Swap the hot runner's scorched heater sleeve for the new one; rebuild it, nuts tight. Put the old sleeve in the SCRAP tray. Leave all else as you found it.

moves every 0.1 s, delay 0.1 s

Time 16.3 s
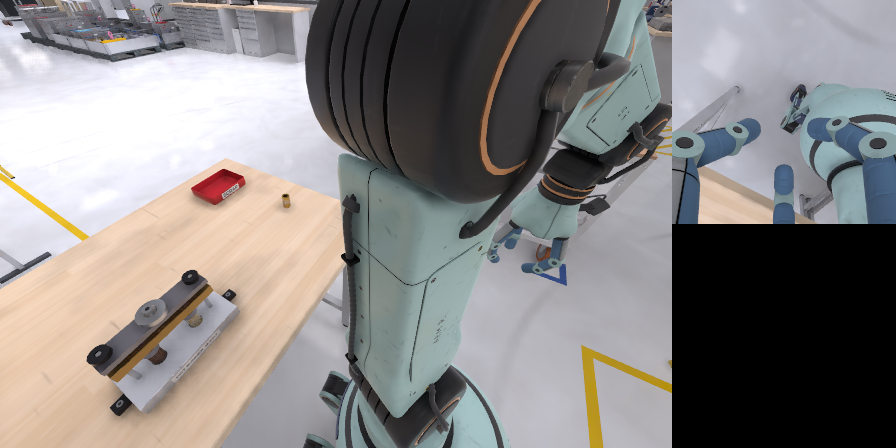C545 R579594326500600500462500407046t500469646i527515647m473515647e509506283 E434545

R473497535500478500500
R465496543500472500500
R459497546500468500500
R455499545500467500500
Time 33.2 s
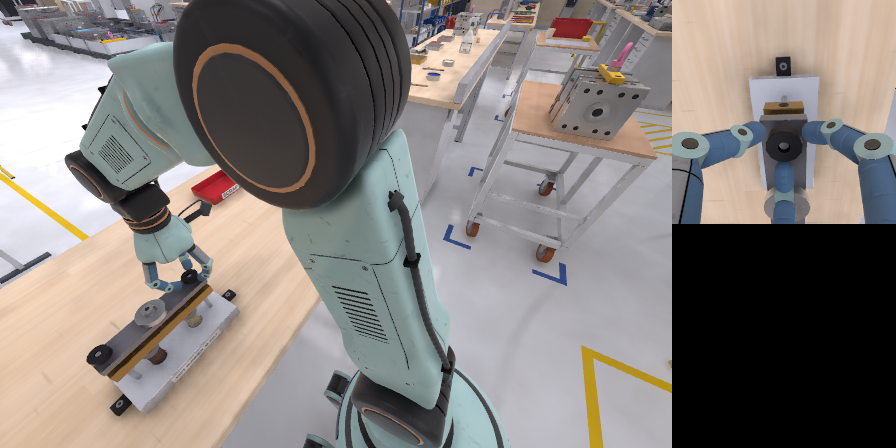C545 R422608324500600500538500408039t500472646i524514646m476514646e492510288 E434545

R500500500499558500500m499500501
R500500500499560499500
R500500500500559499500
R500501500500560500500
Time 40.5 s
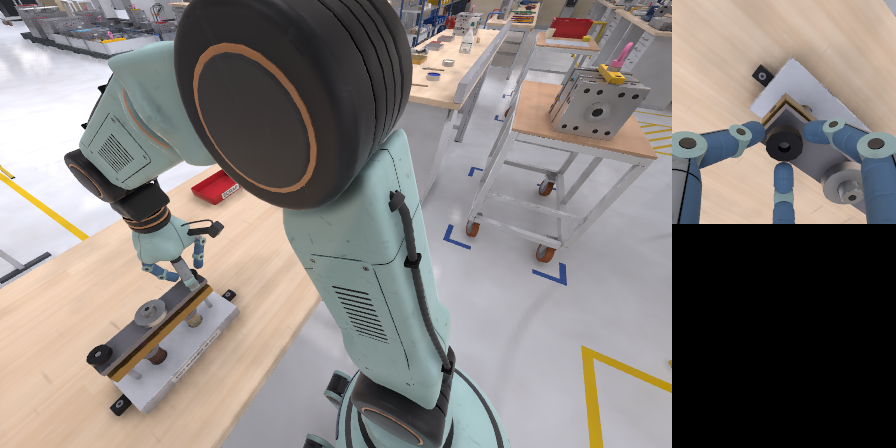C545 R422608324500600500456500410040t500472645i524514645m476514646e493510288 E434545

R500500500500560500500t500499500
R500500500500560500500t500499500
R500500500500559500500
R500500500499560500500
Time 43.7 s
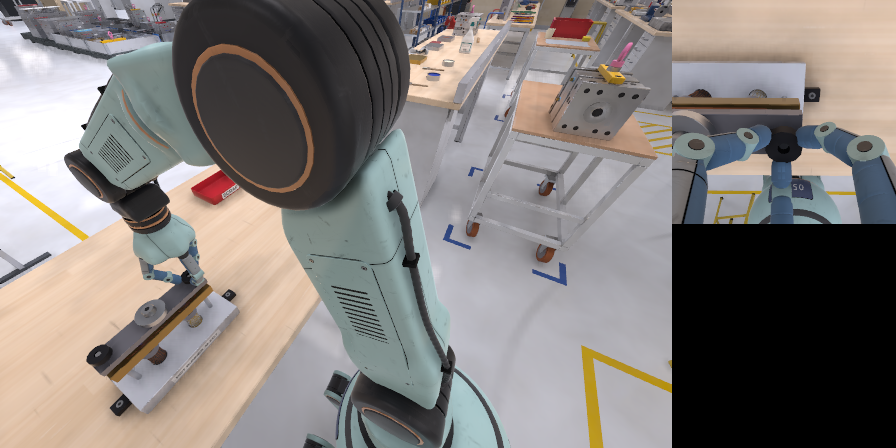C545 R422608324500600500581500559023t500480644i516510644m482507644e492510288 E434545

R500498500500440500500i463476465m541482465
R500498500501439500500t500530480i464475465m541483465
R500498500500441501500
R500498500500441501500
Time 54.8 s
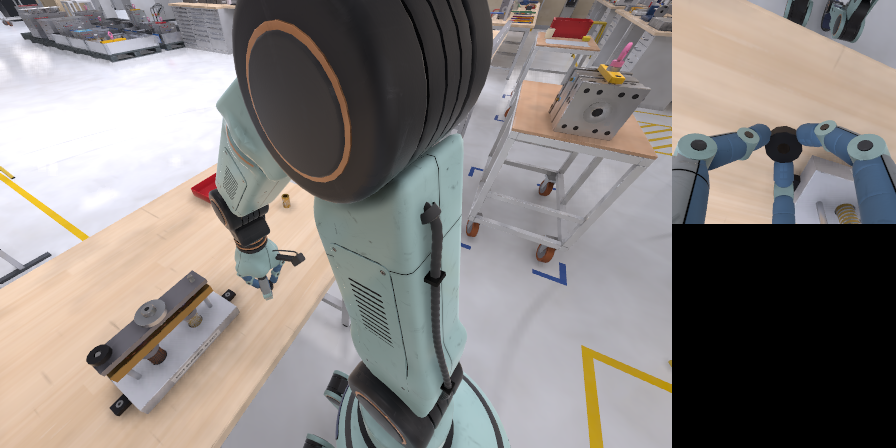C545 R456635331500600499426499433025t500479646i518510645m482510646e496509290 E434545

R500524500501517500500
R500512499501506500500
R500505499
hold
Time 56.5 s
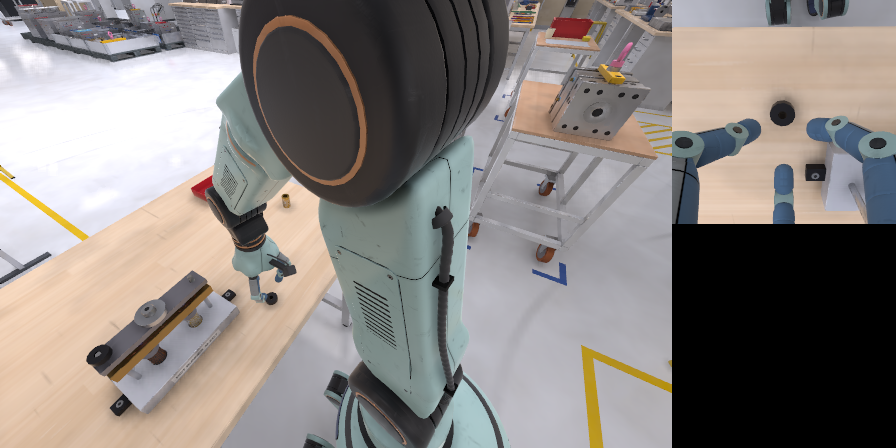C545 R454621330500600500409500458045t500469646i527515646m473515647e504506282 E434545

R473449479499533500500
R468454475499538500500
R463462470499541500500
R459472467499541500500
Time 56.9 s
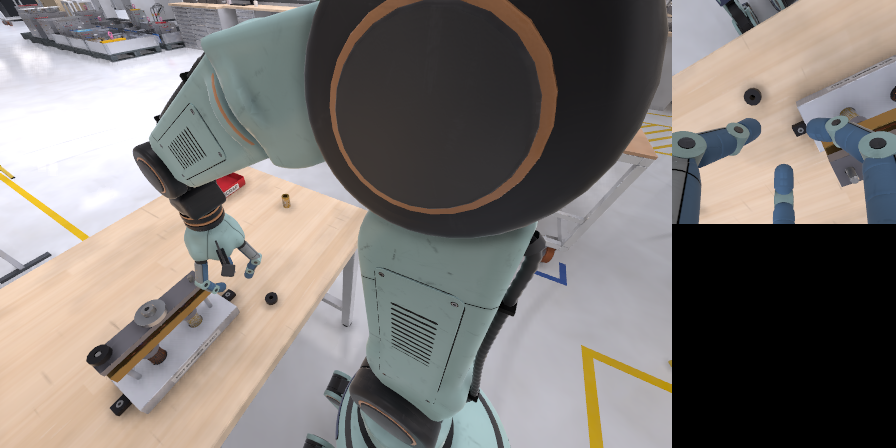C545 R443603321500600500400500503045t500469647i527515646m473515647e510505278 E434545

R453485463499541500500
R450496460499541500500
R450502460499540500500
R451504461499540501500
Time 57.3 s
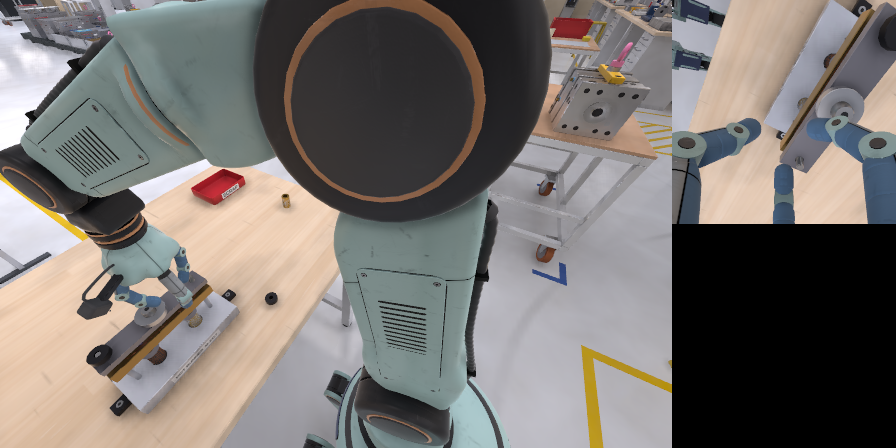C545 R424598305501600500420500560045t500469647i527515646m473515647e504506281 E434545

R451504461499539501500
R455504463499536501500
R465504471499528501500
R475503480499520501500
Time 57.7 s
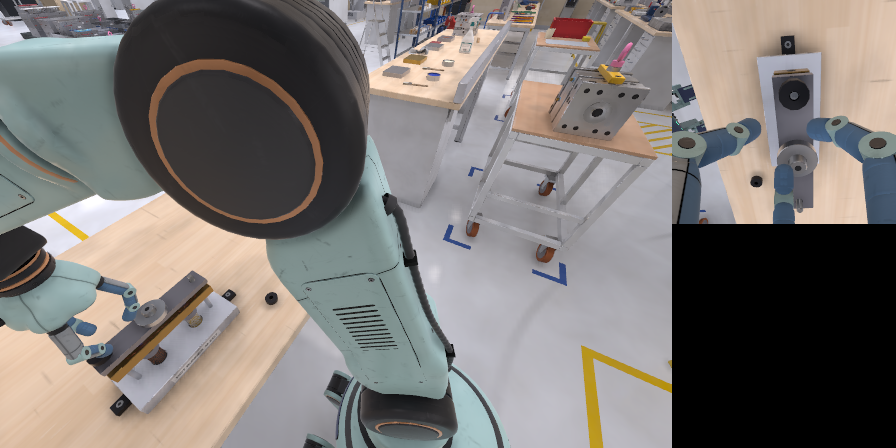C545 R403599288501600500466500594045t500469647i527515646m473515647e486512282 E434545

R487502490499511501500
R496501496
hold
hold
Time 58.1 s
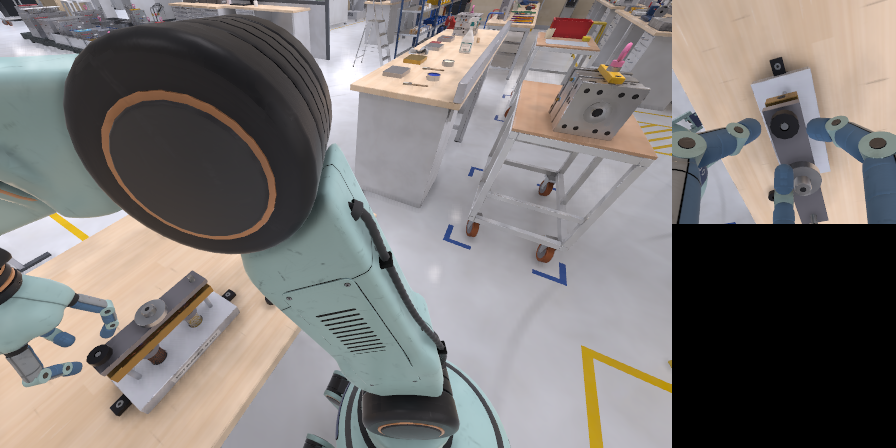C545 R399599286500600500476500597045t500469647i527515646m473515647e483513282 E434545

R500502500500510500500
R500503501500523500500
R500505501500537500500
R500507500500547499500
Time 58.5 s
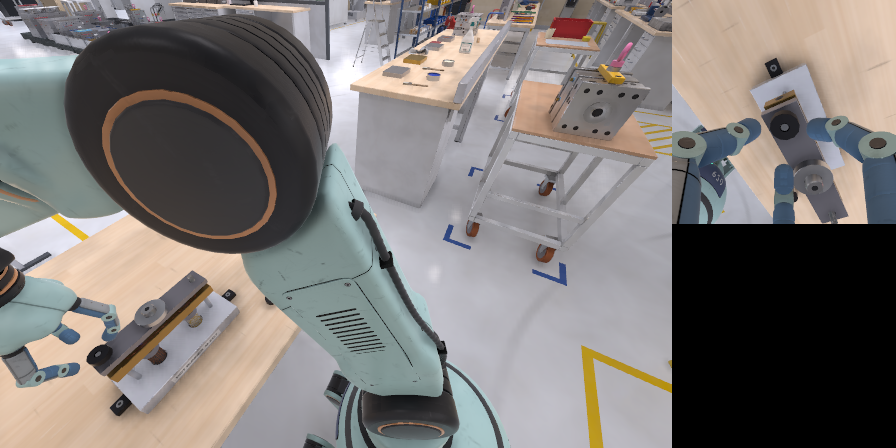C545 R400600286500600500499500600045t500469647i527515646m473515647e483513282 E434545

R500509500500553499500
R500509500500555500500
R500511500500554500500
R500513500500550500500
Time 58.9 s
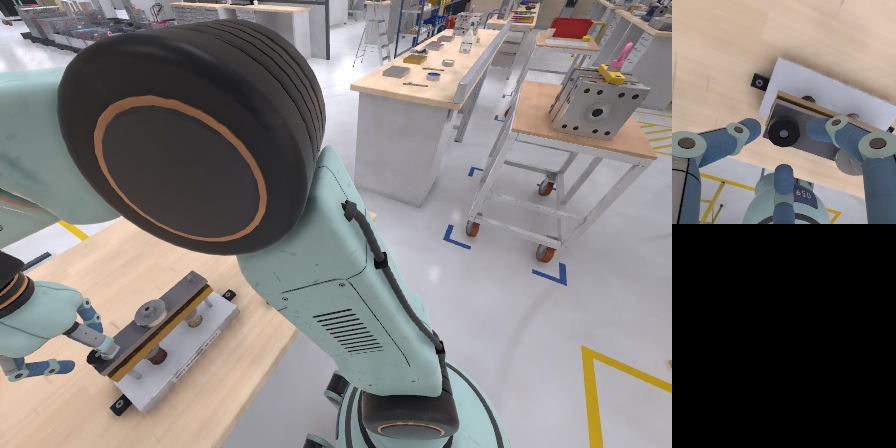C545 R399605286500600500577500564045t500469647i527515646m473515647e481513282 E434545

R500512500500540500500
R500508500500528500500
R500503500500514500500
hold
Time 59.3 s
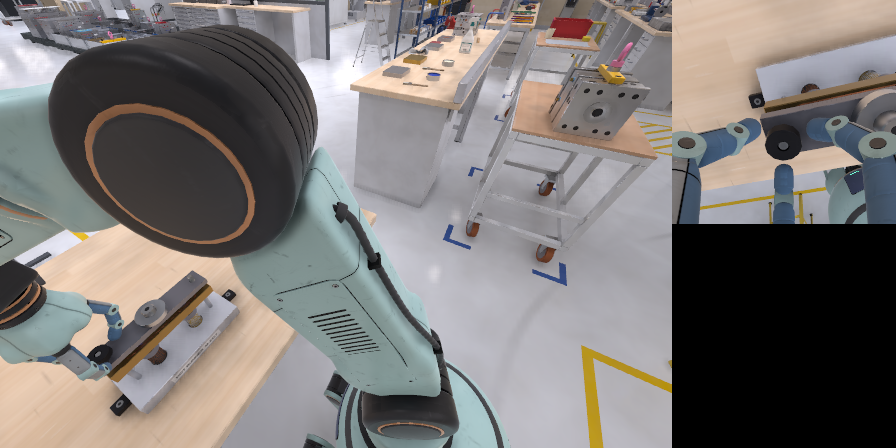C545 R400608286500600500597500526045t500469647i527515646m473515647e480514282 E434545

R500500500
hold
Rt500507500i495497500m506497500
Rt500505499i495498499m505497499
Rt500517493i479488491m521488490
Rt500505500i496498500m505497500
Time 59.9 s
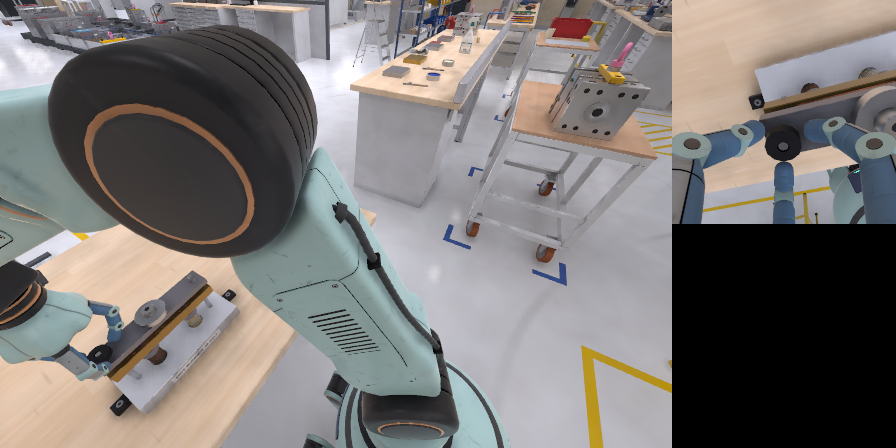C545 R400608286500600500597500525034t500475646i522513646m478513646e480514282 E434545

Rt500497501i502501502m497502502
Rt500512495i485492493m515491492
Rt500527484i468482476m533481475
Rt500536476i460477462m540477462
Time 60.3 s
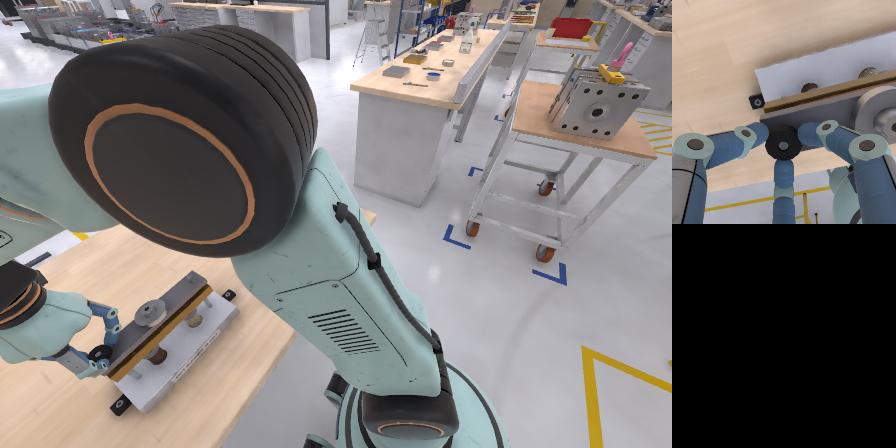C545 R400608286500600500597500525025t500478645i517510645m482510645e480514282 E434545

R501500500500499500500t500534477i461478464m539478464
R501499499500494500500i462478465
R501499499500488500500
R501499499500485500500
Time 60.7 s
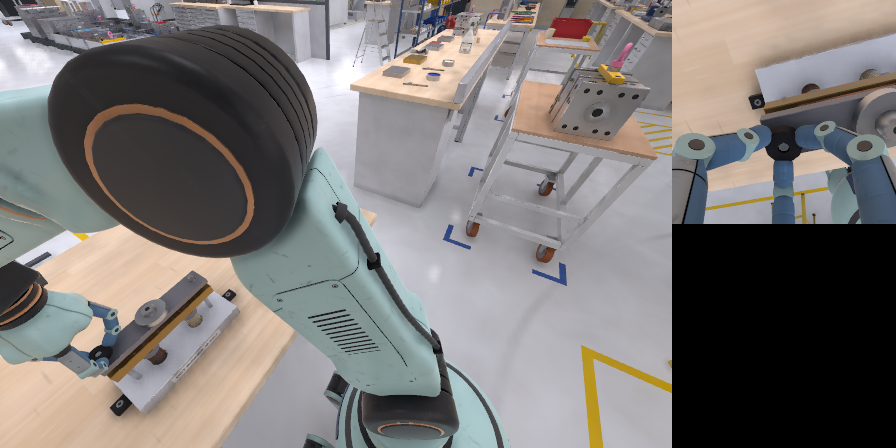C545 R400609286500600500595500531023t500480644i517510644m483509644e480514282 E434545

R502499499500482500500
R501499499500474500500m540482465
R501499500500464500500
R501499500500454500500t500531479i464473464m540485465
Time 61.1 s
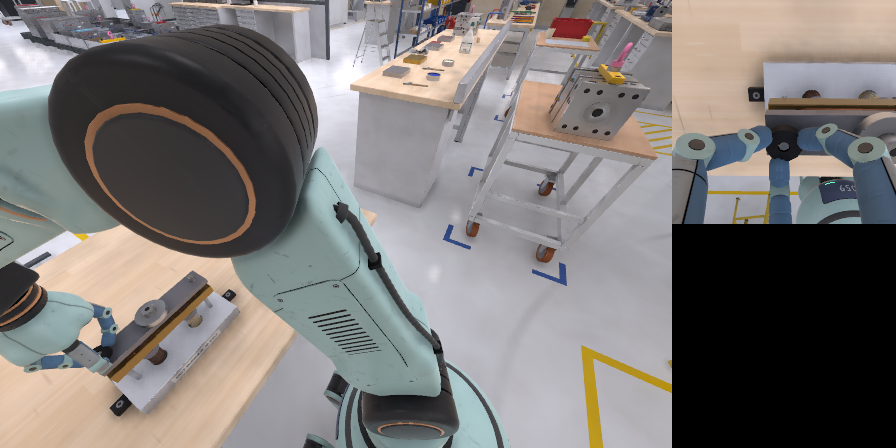C545 R400609286500600500584500555022t500480644i515512644m482505644e481514282 E434545

R500499501500446500500
R500499500500441500500
R500499500500441501500i464473464m541485465
R500499500500441501500
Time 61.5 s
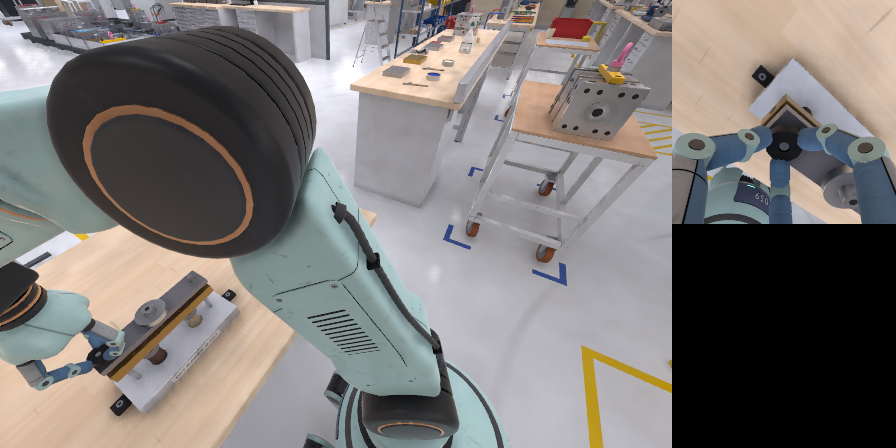C545 R400609286500600500512500599022t500481644i516512644m483506644e480514282 E434545

R500499500500440500500
R500499500500441500500i464472464m541486466
R500499500500441500500
R500499499500441500500
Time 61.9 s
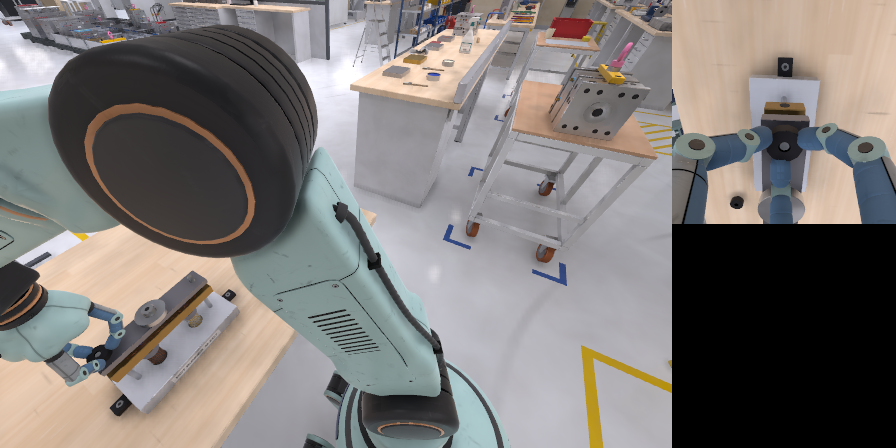C545 R400609286500600500431500572022t500481644i516512644m483507644e481514282 E434545

R500499499500441500500
R500499499500441500500t500531480i464472463m541486465
R500499499500440500500
R501499499500441500500
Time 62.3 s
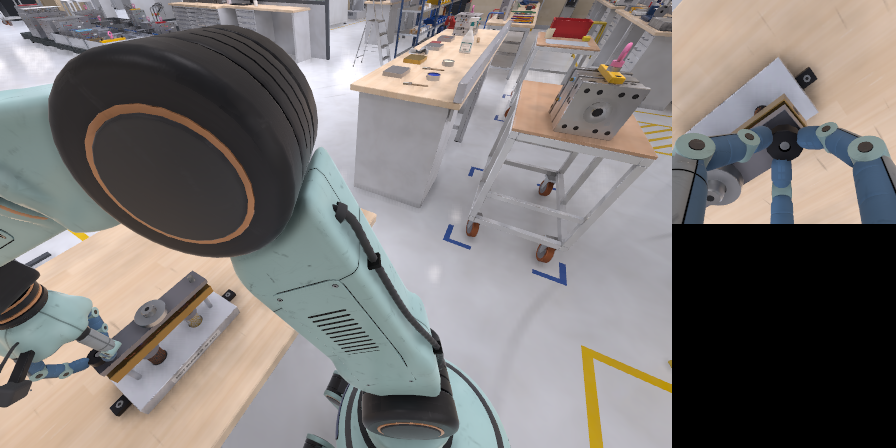C545 R399609286500600500400500492022t500481644i517511644m483508644e480514282 E434545

R501499499501441500500
R501500498501442500500
R502500498500440500500
R502499499500441500500
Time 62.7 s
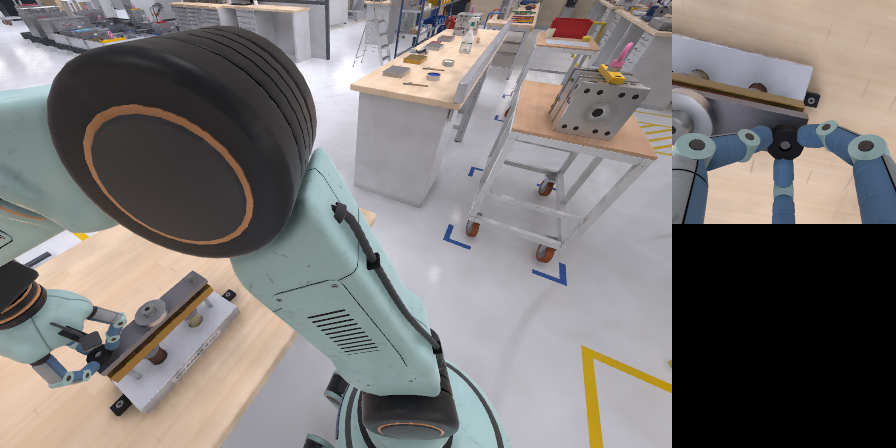C545 R399609286500600500434500425022t500481644i518510644m484509644e480514282 E434545

R502500499500441500500
R502500499501441500500
R503500500501440500500m540486466
R503500500500441500500
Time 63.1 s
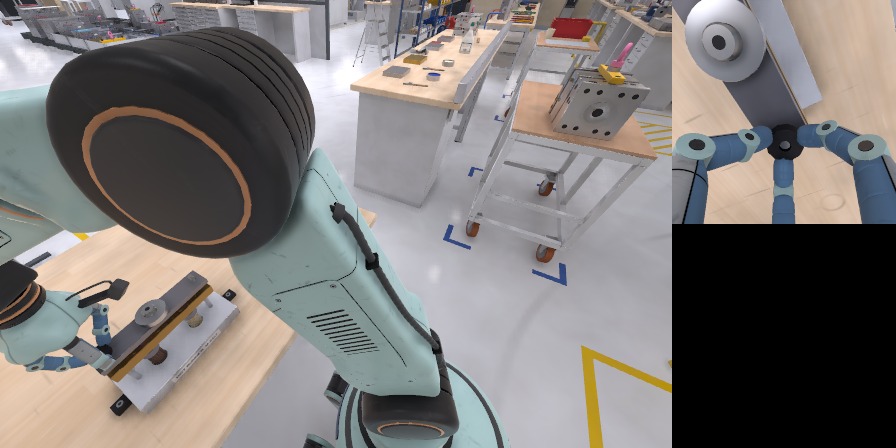C545 R399608286500600500527500404022t500481644i518510644m484509644e480514282 E434545

R502500501500443500500
R502500501500444501500
R502500501500448501500
R502500502500468500500
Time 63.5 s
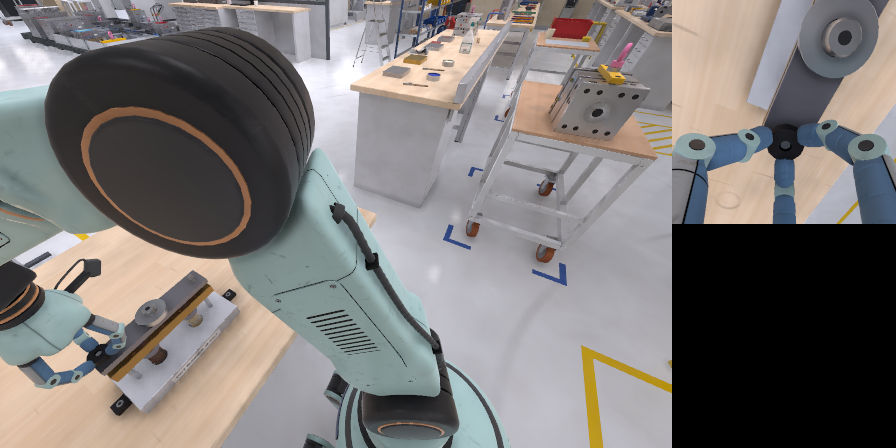C545 R399608286500600500590500456022t500481644i519510644m485509644e480514282 E434545

R502500502500489500500
hold
hold
R500500501500500500500
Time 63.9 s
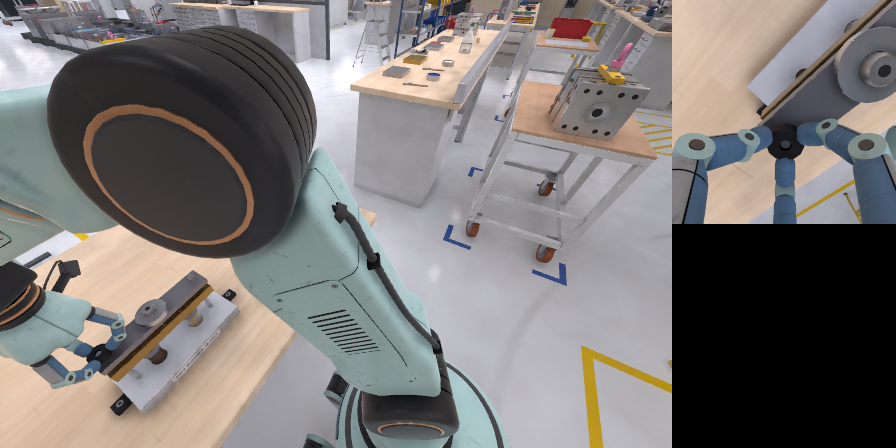C545 R399608286500600500597500474022t500481644i519509644m485510644e480514282 E434545

hold
R501500501
Rt500530481i459476462m537484468
Rt500526484i463479469m532485474
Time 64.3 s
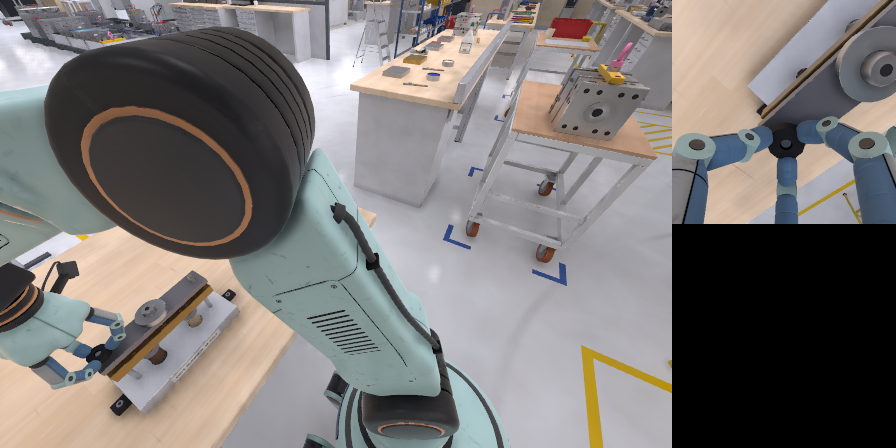C545 R399608285500600500597500475023t500481644i521508645m488511643e480514282 E434545

R501500503500504500500t500512495i481490491m515493492
R502500503500508500500t500499500i499500500m499500500
R502500503500514500500t500497500i501501500m498501500
R501501503500519500500t500496500i504502500m497503500
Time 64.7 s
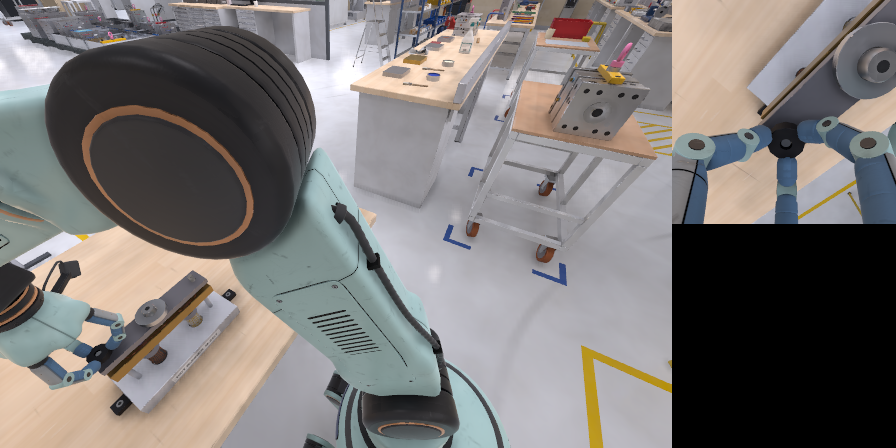C545 R399608285500600500595500468026t500478645i522509645m485511645e480514282 E434545

R501501502500527500500
R501500501499536500500
R500500500499545500500t500501499m500500499
R500500500500554499500
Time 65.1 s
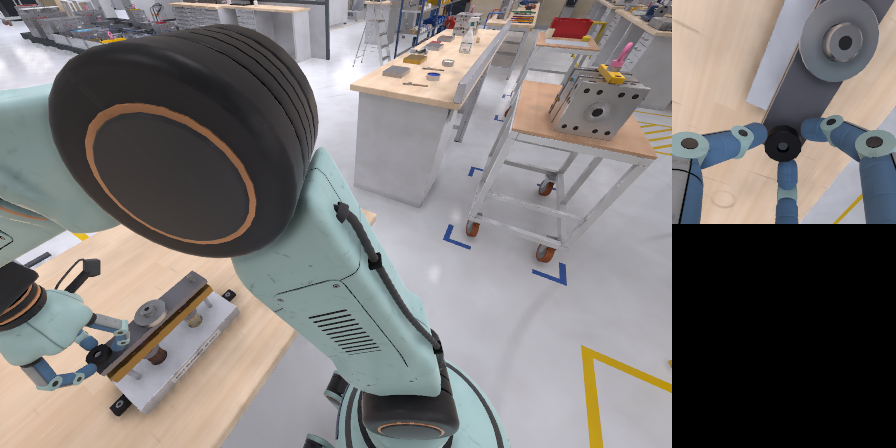C545 R400608286500600499571500430033t500475644i525511645m483514645e481514282 E434545

R500500500500559499500t500501500
R500500500500559500500
R500500500500559500500
R500500500500560500500
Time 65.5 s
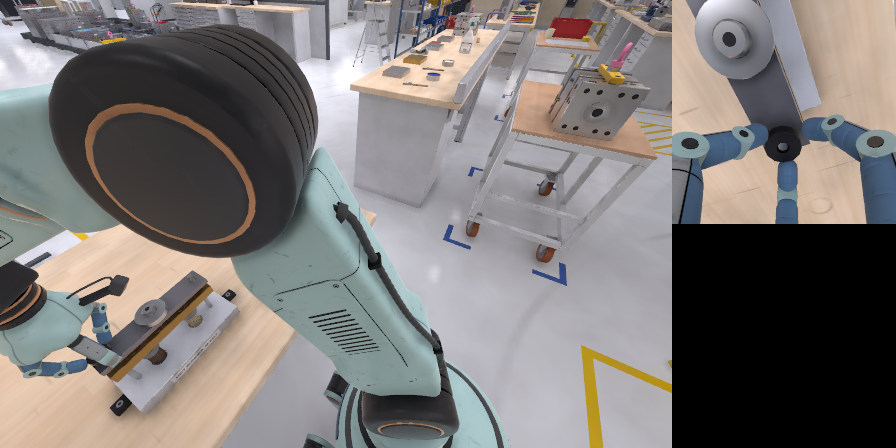C545 R400608286500600500493500400033t500476644i525511645m482514644e481514282 E434545

R500500501499560500500
R500500501499560500500
R500500500499561499500m501498500
R500500499500559499500
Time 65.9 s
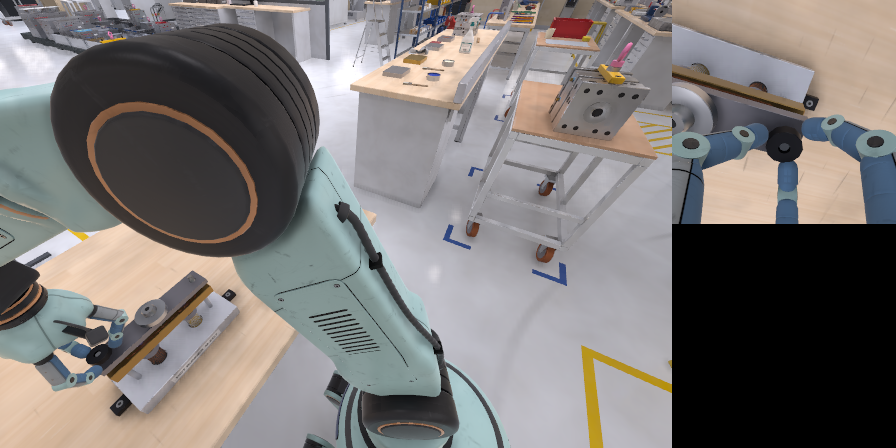C545 R400608286500600500424499435033t500476644i525511645m482514644e481514282 E434545

R500500500500559500500
R501500500500559500500
R501500500499560500500
R500500500499559500500
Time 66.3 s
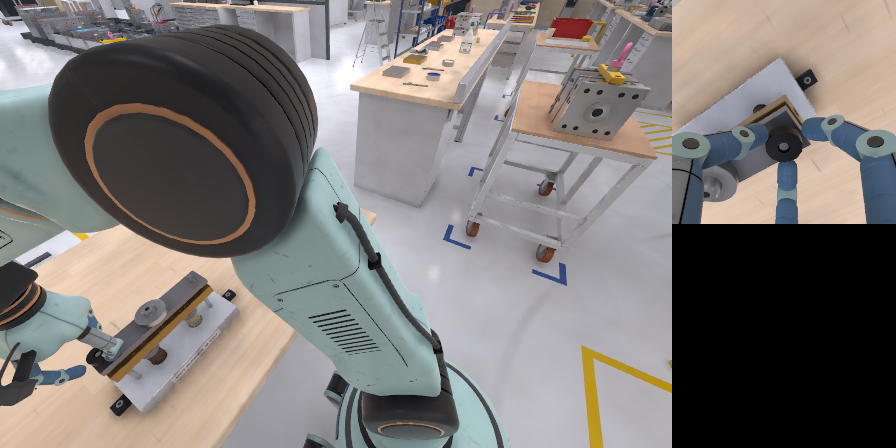C545 R400608286500600500405500530033t500476644i525511645m482514644e481514282 E434545

R500500500500559500500m501498499
R500500500500559499500m501498499
R500500500499560500500
R500500500500560500500
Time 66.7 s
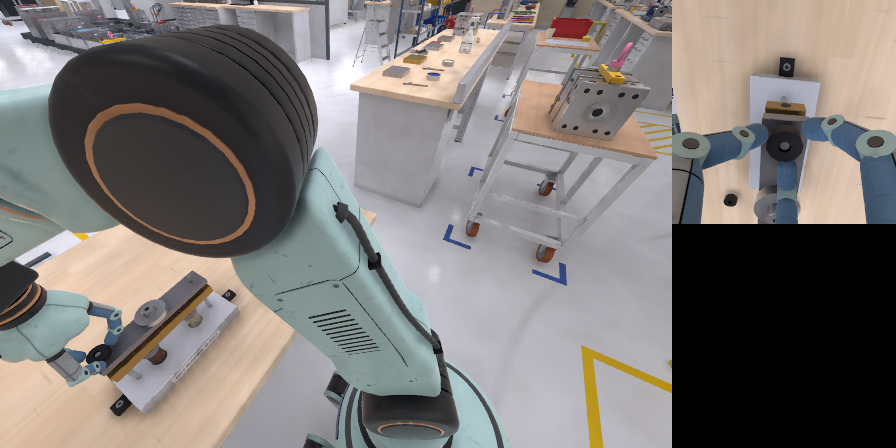C545 R400608286500600500463500593032t500476644i525511645m482513644e480514282 E434545

R500500500500560500500
R500500499500559500500
R500500499500559500500m501499500
R500500500500560500500
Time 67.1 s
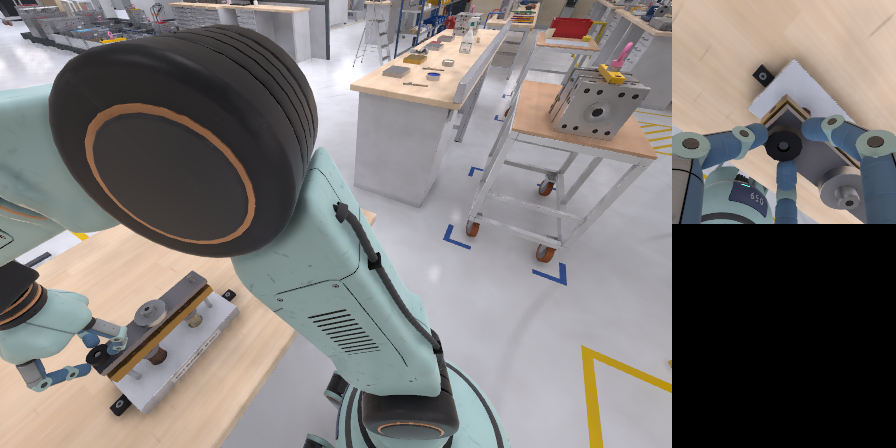C545 R400608286500600500549500587032t500476644i525511645m483512644e480514282 E434545

R500500500499557500500m501500500
R500500500499554500500
R500500500500535500500m501500500
R500500500500514500500m500501500
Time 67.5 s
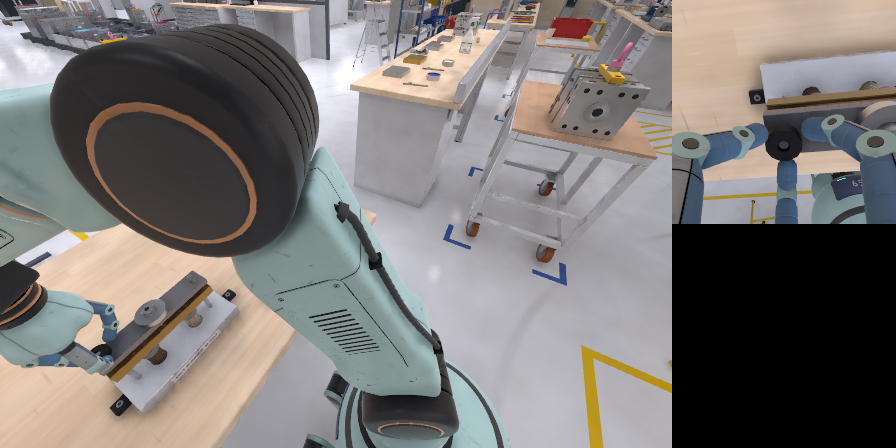C545 R400608286500600500597500524032t500476644i525511645m483513644e481514282 E434545

R500500500500503500500
Rm499500500
hold
Rt500499502i498502501m497498502
R500500500500497500500t500500502i492499501m498497502
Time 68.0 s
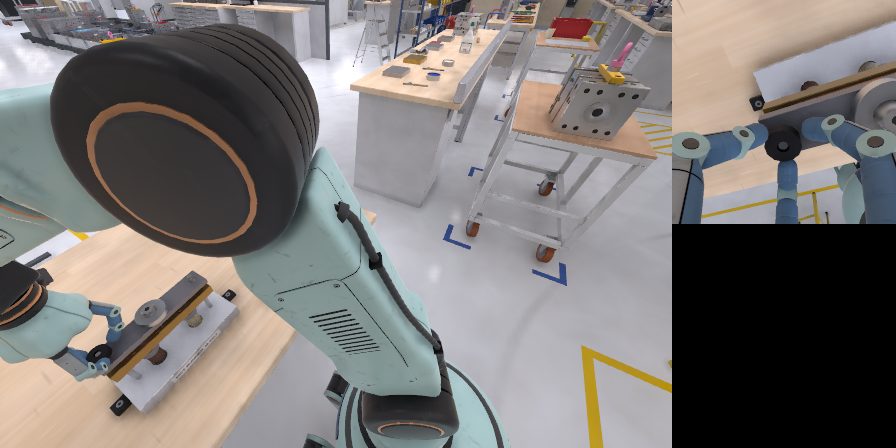C545 R400608286500600500598500518033t500476644i525511645m483513644e481514282 E434545

R500500500500493500500t500501502m499498502
R500500500500487500500t500503501i496499501m502498501
R500500500500482500500t500502499i497499499m503498499
R500500500500474500500t500513494i483490491m516490491
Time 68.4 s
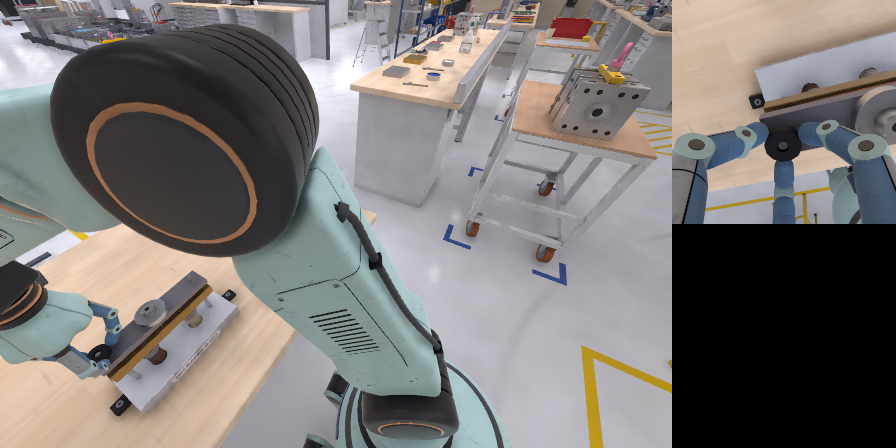C545 R400608286500600500596500529029t500477647i520511647m481511647e481514282 E434545

R500500500500465500500t500516492i479488488m520489488
R500500500500455500500t500519491i478486486m522488487
R500499499501446500500t500523488i473484481m528486482
R500499499501442500500t500527484i468481475m533483475
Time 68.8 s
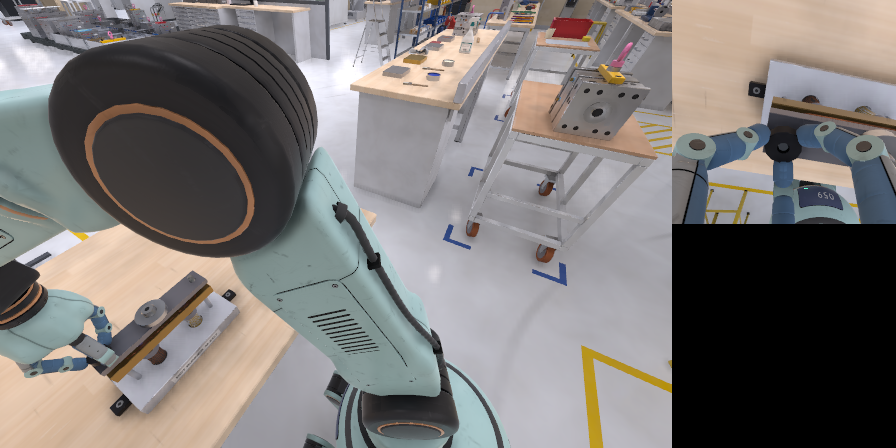C545 R400609286500600500562500578024t500479646i517510646m483509645e480514282 E434545

R501499500500440500500t500529482i465479471m535480471
R501499500500441500500t500531480i462478466m538478466
R501499500500439500500t500533478i460478462m539477463
R501499500500440500500i460478463
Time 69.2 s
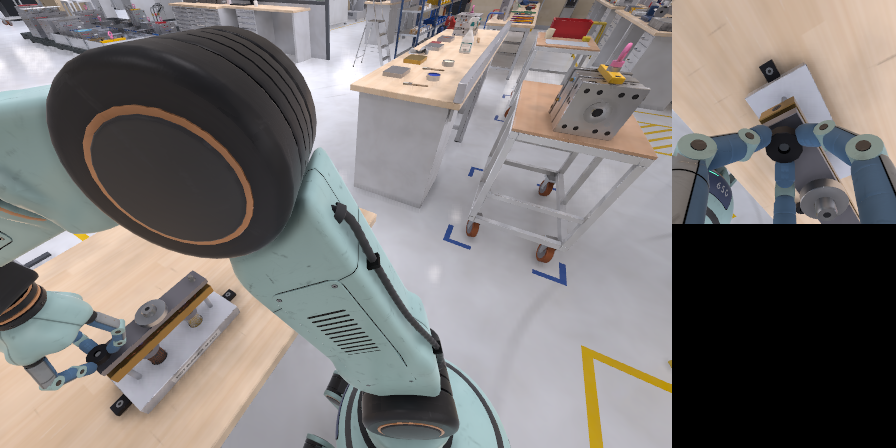C545 R400609286500600500477500597023t500480645i518509645m484511645e480514282 E434545

R501499500500441500500
R501498500500440500500
R500498500500441500500
R500499500500441500500i459479462m539475463
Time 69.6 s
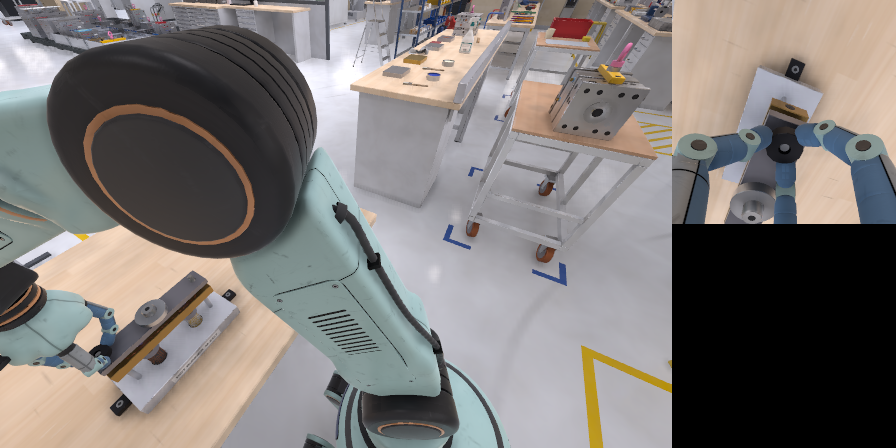C545 R400609286500600500410500544023t500481645i518509645m484511645e480514282 E434545

R500498500500440500500
R500498500500440500500
R500499500500439500500
R500499500500440500500
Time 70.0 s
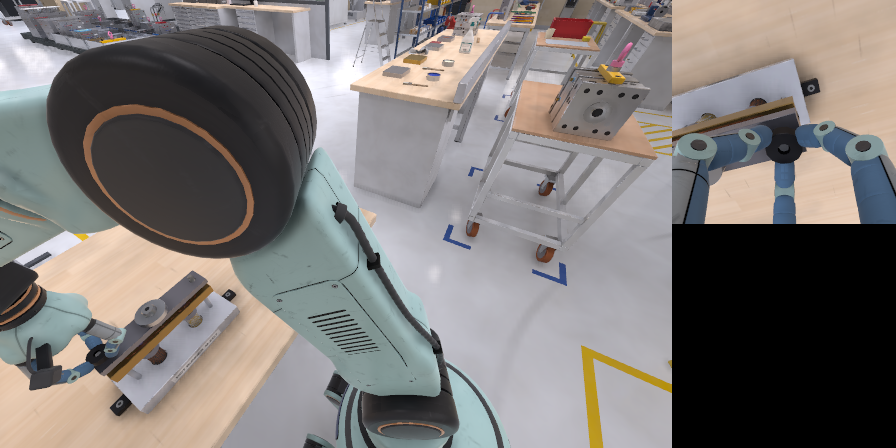C545 R400609286500600500409500458023t500480645i517509645m483510645e480514282 E434545

R500498500500440500500
R500498500500440500500
R500499500500440501500
R500499500500441501500
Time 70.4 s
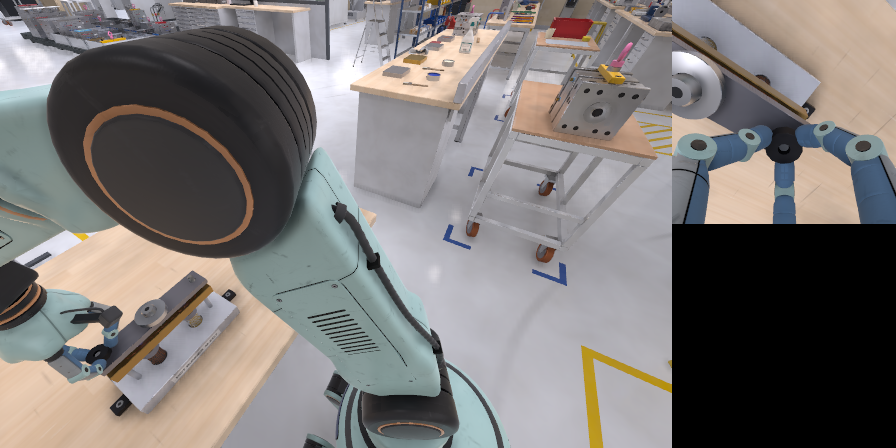C545 R400608286500600500477500403023t500480645i517509645m483510645e480514282 E434545

R500498500500441500500
R500498499501440500500
R500499499501440501500
R501499499500442500500
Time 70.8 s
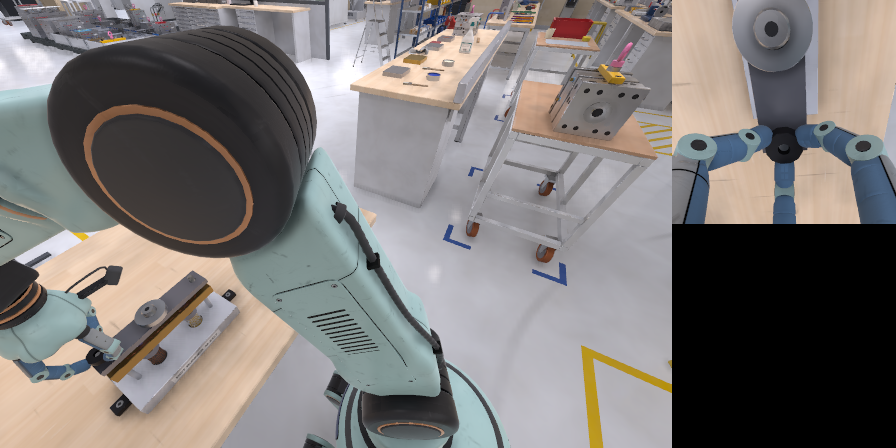C545 R400608286500600500561500421023t500480645i517509645m483510645e481514282 E434545

R501498500500446500500
R501499500500464500500
R501499499500485500500
Rt500530481i462481468m537478467
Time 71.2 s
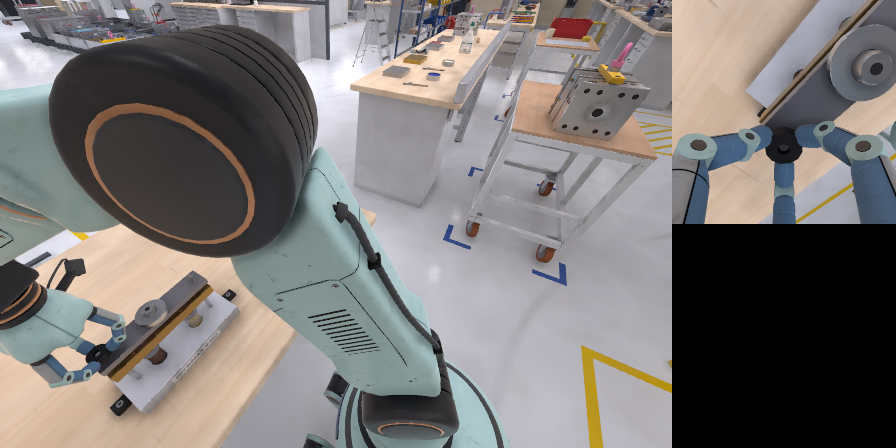C545 R400608286500600500596500473023t500480645i517509645m483510645e480514282 E434545

Rt500533478i459480462m540476462
Rt500529482i463481469m536478469
R501499499500503500500t500513494i482491490m517489490
R501499499500507500500t500499500i501500500m500500501
